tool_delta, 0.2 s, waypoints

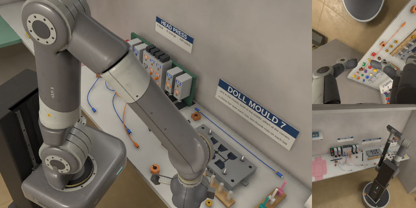R 142 802 445, 11 99 0, 33 -4 94, 32, tips 0 -29 158, 30 123 158, 0 27 160, -30 125 157. Base. Camera 1107, 4 66 75, 100 -6 0

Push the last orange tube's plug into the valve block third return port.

R500500500500500500499t500500500i500502498m500500500r500500500 B511501571
